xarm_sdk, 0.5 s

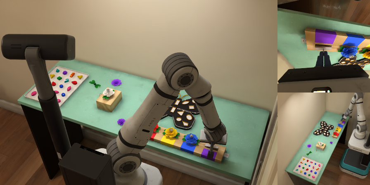R 415 -250 59, 47 11 -88, -25 97 -1, 3. Base. Camera -612 -449 1267, 66 36 -66, 44 -90 -5
arm.set_servo_cartesian([415.4, -249.8, 59.2, -179.5, 28.9, -165.5])
arm.set_gripper_position(20)
base.move(0.0, 0.0, 0.0)

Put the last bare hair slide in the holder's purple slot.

arm.set_servo_cartesian([417.5, -249.3, 57.0, -179.7, 29.3, -165.4])
arm.set_gripper_position(1)
base.move(-0.2, 0.0, 0.0)
